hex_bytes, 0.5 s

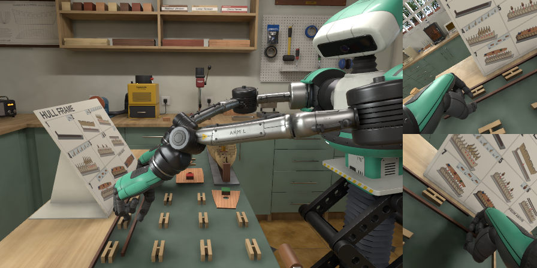R -159 327 819, -3 100 1, -100 -3 -3, 0, tips 18 37 105, 19 54 107, 6 43 70, -10 40 62, -21 39 57. L -149 296 564, -10 98 16, 99 9 6, 4, tips 15 -33 124, 15 -61 126, 7 -43 75, -10 -40 66, -21 -39 59. Base. Camera 335, 0 19 98, 100 -1 0

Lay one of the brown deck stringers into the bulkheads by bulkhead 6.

81A80E6168086977F1FFF7FC80C7FA8027E68058018017DD80380A7D47FE8017D5800800800800800800F35800800800800800800800800800800800800800800800800800800
